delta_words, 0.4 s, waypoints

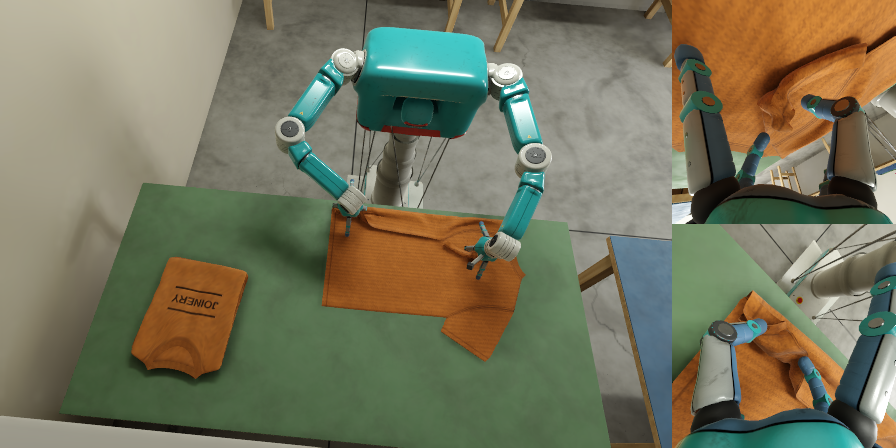R 94 1306 759, 3 92 40, 100 1 -9, 53, tips 0 -33 123, 96 0 108, 0 33 123, -96 0 108. L 535 1298 595, 2 93 36, -100 -1 9, 53, tips 0 33 123, 92 0 113, 0 -33 123, -92 0 112. Base. Camera 1353, 3 88 47, 100 -3 0

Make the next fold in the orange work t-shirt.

R near 4 tipnear 2 open 1t500499500i500500500m500500500r500500500 L near 4 tipnear 1 close 1t500500501i503500497m500501500r497500497 B500500500
